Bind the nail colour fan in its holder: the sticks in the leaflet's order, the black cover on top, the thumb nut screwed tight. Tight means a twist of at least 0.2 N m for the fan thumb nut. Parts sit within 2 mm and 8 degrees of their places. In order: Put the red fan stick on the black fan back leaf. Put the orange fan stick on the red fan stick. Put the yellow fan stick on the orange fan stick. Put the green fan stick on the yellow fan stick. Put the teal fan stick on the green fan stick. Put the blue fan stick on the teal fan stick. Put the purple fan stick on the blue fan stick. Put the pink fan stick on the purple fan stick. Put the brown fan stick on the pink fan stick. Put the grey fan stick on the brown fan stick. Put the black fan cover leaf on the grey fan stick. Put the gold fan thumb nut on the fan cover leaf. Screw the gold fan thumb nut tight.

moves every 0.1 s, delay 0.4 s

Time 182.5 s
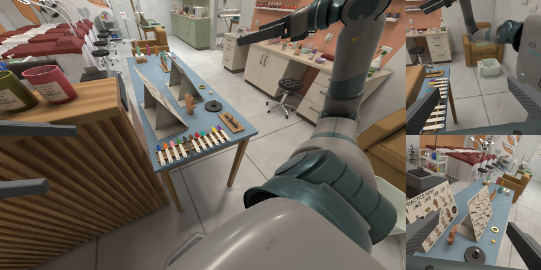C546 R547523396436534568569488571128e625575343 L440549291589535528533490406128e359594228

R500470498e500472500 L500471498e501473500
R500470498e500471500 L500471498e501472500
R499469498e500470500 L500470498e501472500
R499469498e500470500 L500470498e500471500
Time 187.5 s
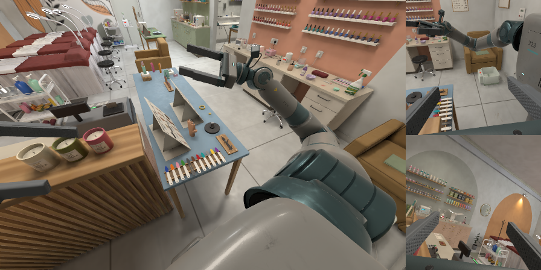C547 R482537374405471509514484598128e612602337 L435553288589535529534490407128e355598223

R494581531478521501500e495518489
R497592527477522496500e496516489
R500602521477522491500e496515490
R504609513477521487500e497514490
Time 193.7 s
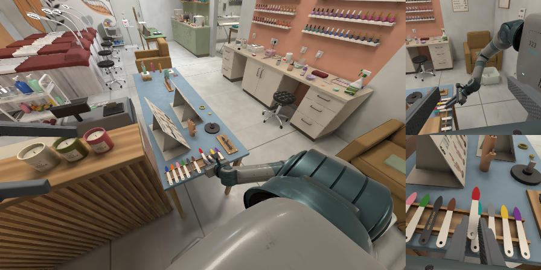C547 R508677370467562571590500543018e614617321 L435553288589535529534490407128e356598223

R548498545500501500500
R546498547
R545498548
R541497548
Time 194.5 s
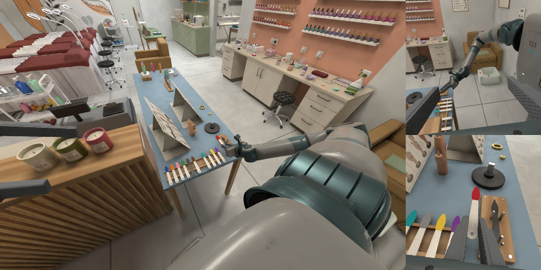C547 R538676400467562571591500542018e627585331 L435553288589535529534490407128e355598223

hold
R501498500
hold
hold
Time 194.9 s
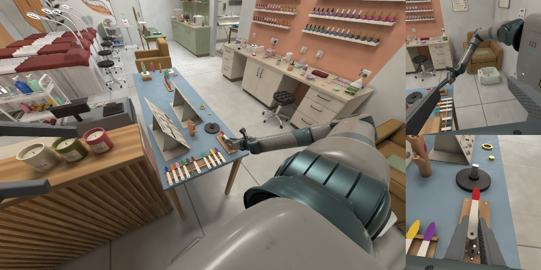C547 R545676408467562571591500542018e627581332 L435553288589535529534490407128e355598223

R503502495
R505505492
R507508489
R508509489
R506509491
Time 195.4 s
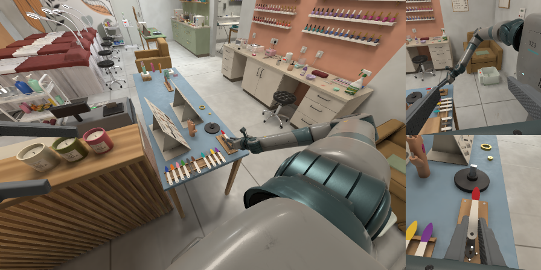C547 R545676408467562571591500542018e627580332 L435553288589535529534490407128e355598223

R503510495
R501515497
R500519498
R500522499
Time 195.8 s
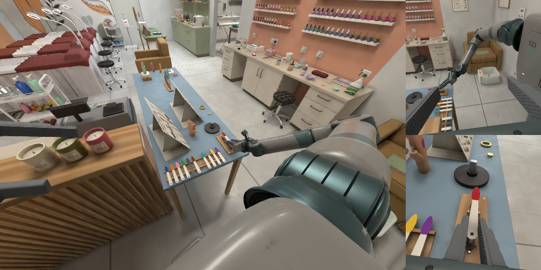C547 R548679406467562571591500542018e628581331 L435553288589535529534490407128e355598223

R500521498500500500515
R500515499500500500507
hold
hold
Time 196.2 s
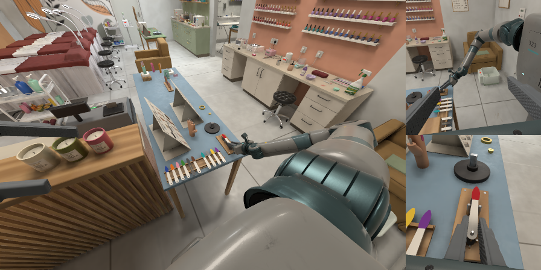C547 R548685405467562571591500542018e627587329 L435553288589535529534490407128e355598223

hold
hold
hold
hold
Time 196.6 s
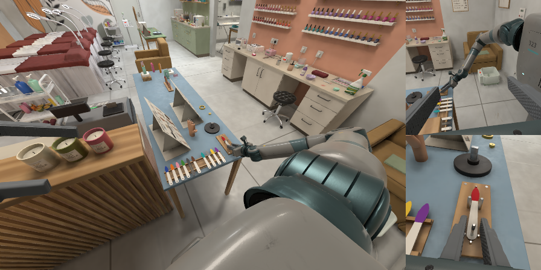C547 R548689405467562571591500542025e626591327 L435553288589535529534490407128e355598223

R500485499
R498471497
R487463490
R473466479
R459478469
R449490462
R443499457
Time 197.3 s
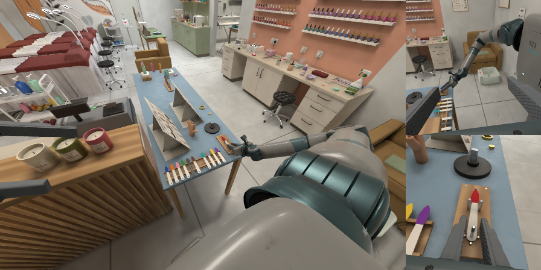C547 R547684405467562571591500542025e627585330 L435553288589535529534490407128e355598223

R441502456
R440502456501499500500 L500499498
R439502456
R439502455
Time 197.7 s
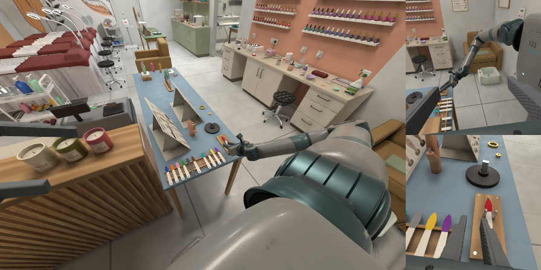C547 R535678396467562571591500541025e625592329 L435553288589535529534490407128e355598223

R439501455
R439501455
R440501455e450560478
R440500456
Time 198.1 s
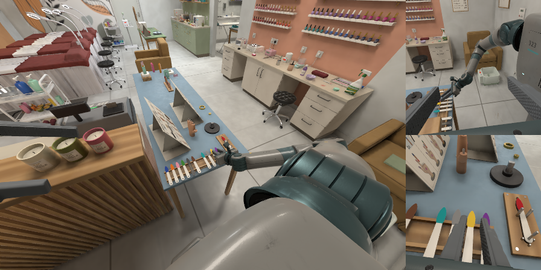C547 R515679382467562571591500542025e616612325 L435553288589535529534490407128e355598223

R440500456
R440498456501500501500
R439497456
R440496456
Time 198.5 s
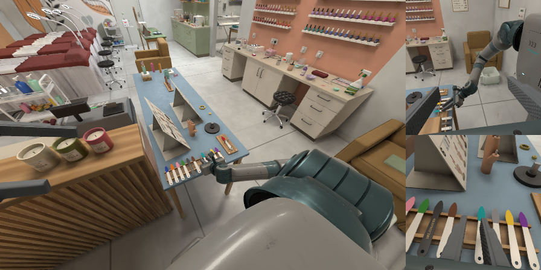C547 R496680368467562571591500542025e600631318 L435553288589535529534490407128e355598223

R442497458
R454504466500499500500
R467511476
R482511486
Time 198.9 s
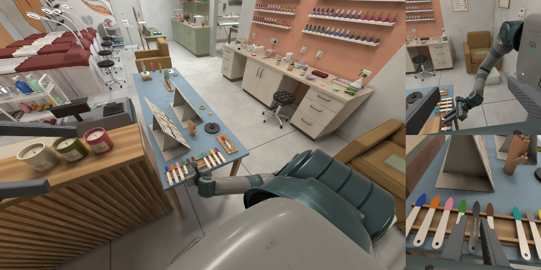C547 R476680354467561572591500542025e581646310 L435553288589535529534490407128e355598223

hold
hold
hold
hold
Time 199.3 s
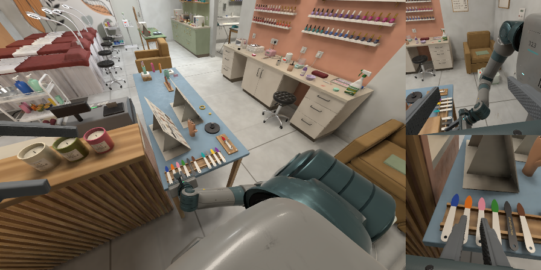C546 R462682344467561572591499542025e568652305 L435553288589535529534490407128e356598224

hold
hold
R502500500
hold
hold
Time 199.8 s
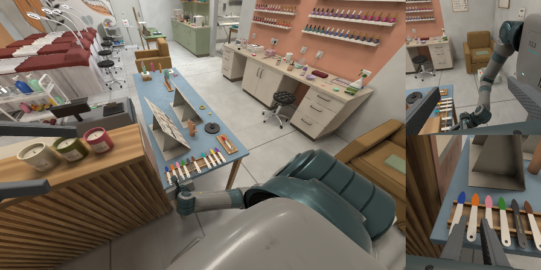C547 R460683342466561572590500543025e567653304 L435553288589535529534490407128e356598224

hold
hold
R500506502
R499513505
R499517505
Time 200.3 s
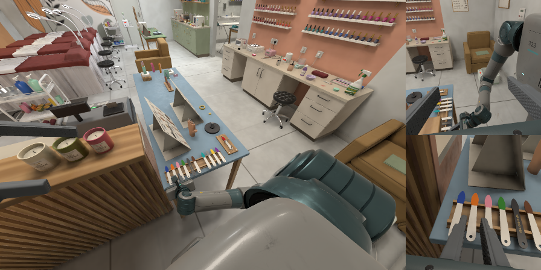C547 R461683343466561572590500543025e567652304 L435553288589535529534490407128e356598224

R499517503
R500512501
hold
hold
R501500499500500500488
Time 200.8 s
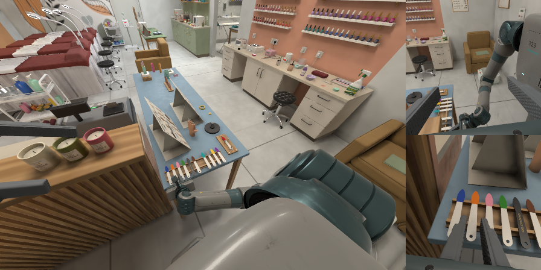C547 R460687344466561572590500543025e567652304 L435553288589535529534490407128e356598224

hold
hold
hold
R501499500500500500494
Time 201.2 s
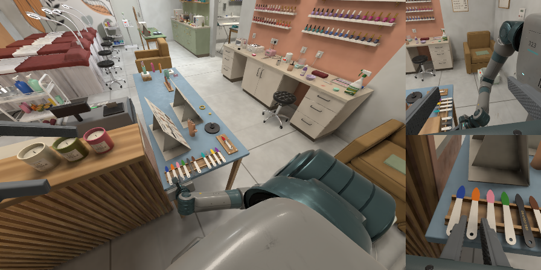C547 R460690344466561572590500543024e568653304 L435553288589535529534490407128e356598224

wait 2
R502486500
R505474502
R520471512
R537478523
R552486532
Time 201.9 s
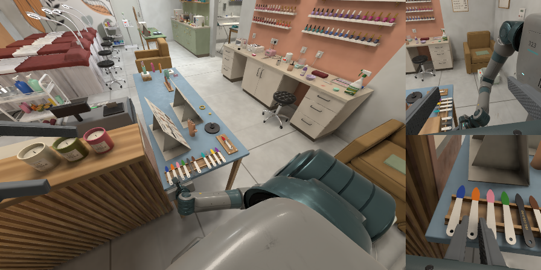C547 R460689344466561572590500543018e567653304 L435553288589535529534490407128e356598224

R558492536
R560495539
R560497539
R560497540
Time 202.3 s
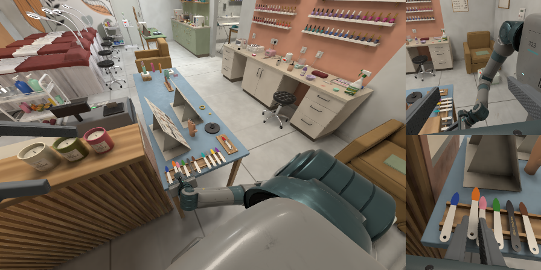C546 R467682349466561571590500543018e577648309 L435553288589535529534490407128e356598224

R559497540
R559496541
R559496541
R559496541e544444515
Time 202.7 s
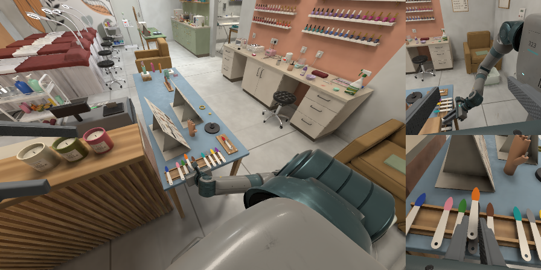C547 R486680361466561571590500543018e596635317 L435553288589535529534490407128e355598223

R559496541
R558495541
R558494541
R558494541
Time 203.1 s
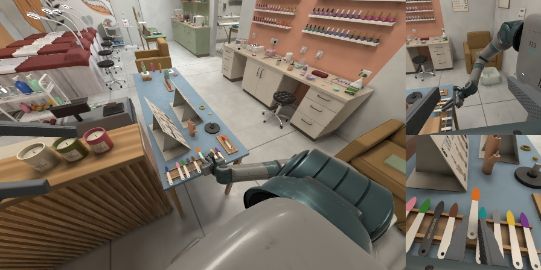C547 R505680375466561572590500543018e612617323 L435553288589535529534490407128e355598223

R558493541500501500500
R557494540
R554495537
R544500530
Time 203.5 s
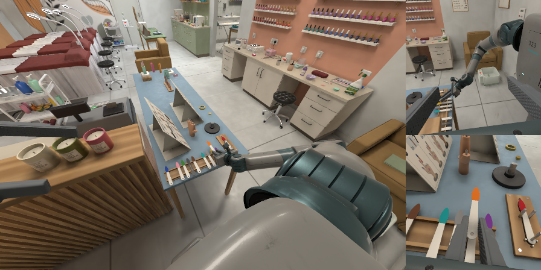C547 R524679388466561572590500543018e623598328 L435553288589535529534490407128e355598223

R532506521
R519506512
hold
hold
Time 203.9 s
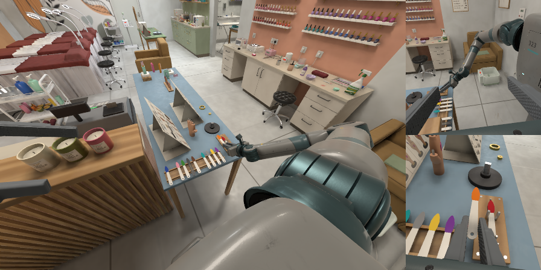C547 R542677401466561572591500542018e628582331 L435553288589535529534490407128e355598223

hold
hold
R500499499
hold
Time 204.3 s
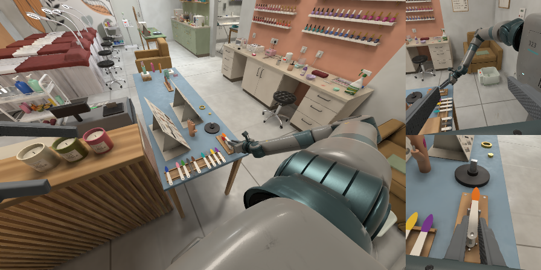C547 R548679405467561572591500542018e628581331 L435553288589535529534490407128e355598223

hold
R499499498500501500500
R499501498
R499504498
R500509498
R500515498
R501519499
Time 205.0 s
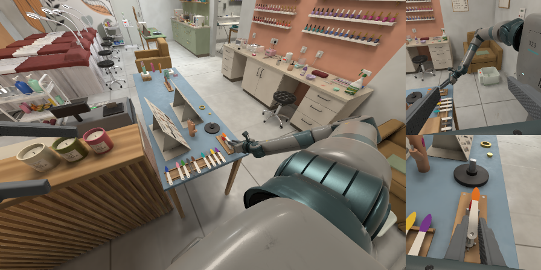C547 R548680406467561572591500542018e628582331 L435553288589535529534490407128e355598223

R501521499
R500517499501500500514
R500510499501500500507
hold
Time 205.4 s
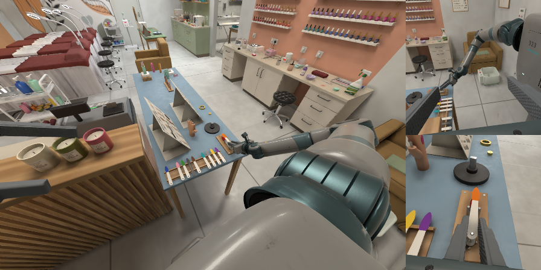C547 R548683405467561572591500541018e627586329 L435553288589535529534490407128e355598223

R500500499500500500500
hold
hold
hold
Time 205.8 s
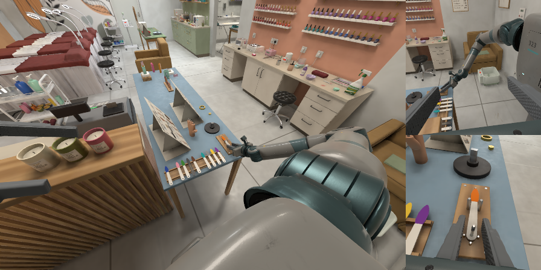C547 R548689406467561572591500541025e627591327 L435553288589535529534490407128e355598223

hold
hold
R499498498
hold
R499498498
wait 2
R500487499
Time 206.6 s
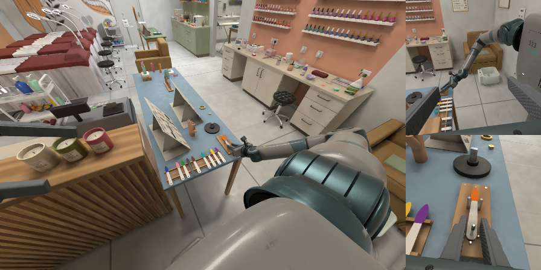C547 R548689405467561572591500541025e627591327 L435553288589535529534490407128e355598223

R499475497
R494466490
R486466479
R477477466
R470489456
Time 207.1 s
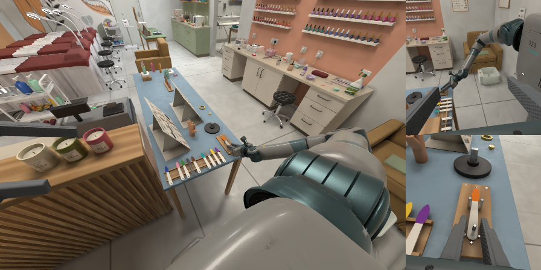C547 R548687405467561572591500541025e627589328 L435553288589535529534490407128e355598223

R466497449500499500500
R464500447
R464503446499499500500
R465505449499499500500
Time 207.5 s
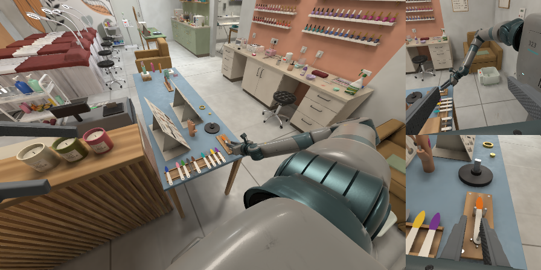C547 R543678398467561572591500541025e628584330 L435553288589535529534490407128e355598223

R472510460
R481514473
R490512485
hold
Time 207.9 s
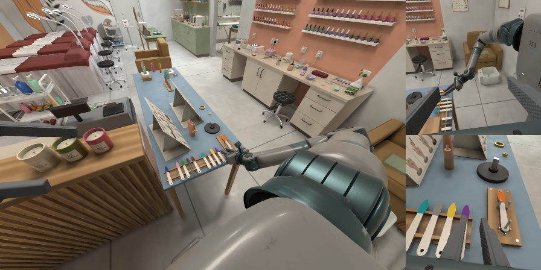C547 R531679382467562572591500542025e626596325 L435553288589535529534490407128e355598223

hold
hold
hold
hold
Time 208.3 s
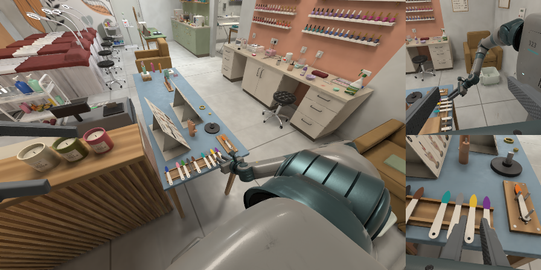C547 R525683374467562571591500542025e624604321 L435553288589535529534490407128e355598223

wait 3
R501500499
hold
hold
R500499499
hold
hold
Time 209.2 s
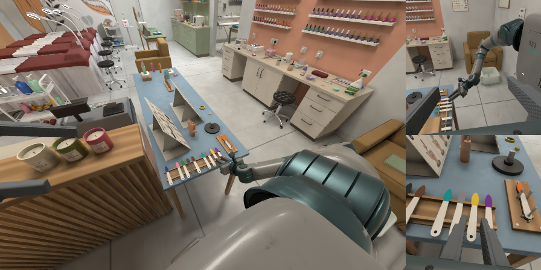C547 R525683373467562571591500543025e624604321 L435553288589535529534490407128e355598223

R499506502
R498513504
R498517504
R498516502
R499511500
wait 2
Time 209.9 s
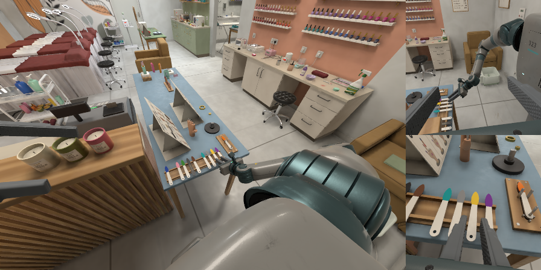C547 R525686374466562571590500543025e623606320 L435553288589535529534490407128e355598223

R500500499500500500489
hold
hold
hold
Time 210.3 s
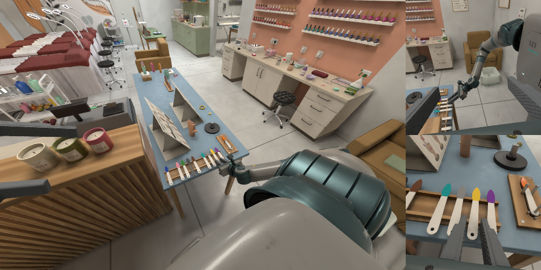C547 R525690375466562571590500543025e622608319 L435553288589535529534490407128e355598223

R501499499500500500494
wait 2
R500488499
R501475500
R505464507
R511460515
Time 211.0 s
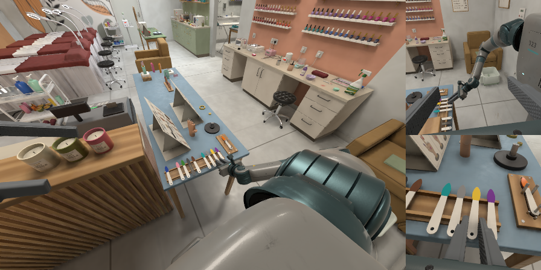C547 R525690375466562571590500543018e622608319 L435553288589535529534490407128e355598223

R522469528
R530482539
R536492547
R538497550
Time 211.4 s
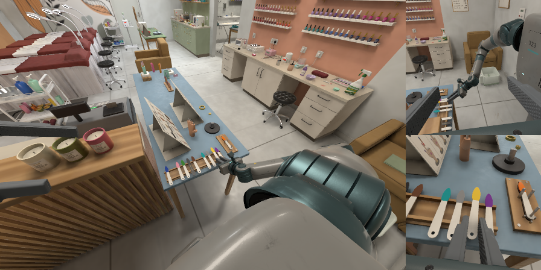C547 R526682376467562571591500543018e624601323 L435553288589535529534490407128e355598223

R538498549
R536500546
R529504536
R521509525
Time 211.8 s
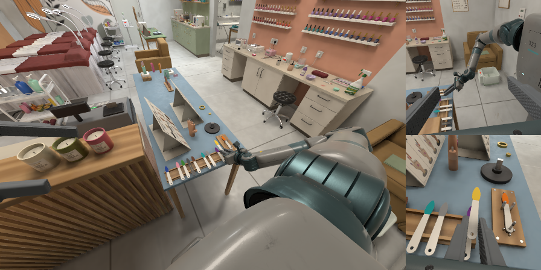C547 R535677389466562571590500543018e628586330 L435553288589535529534490407128e355598223

R512507514
R506504506
hold
hold
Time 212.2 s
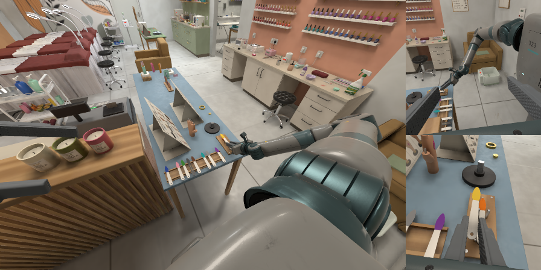C547 R545678403466562571590501543018e628580332 L435553288589535529534490407128e355598223

hold
hold
hold
R500502499
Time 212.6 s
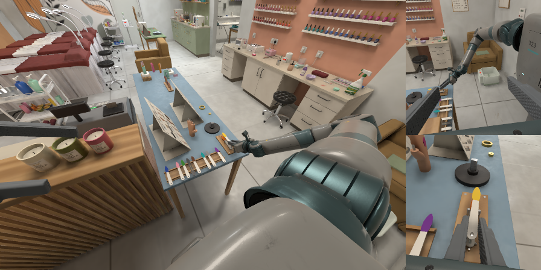C547 R548679405466562571590500543018e628580331 L435553288589535529534490407128e355598223

R500506498
R500511498
R500515498
R500518499
R500519499501500500515
R500514499501500500507
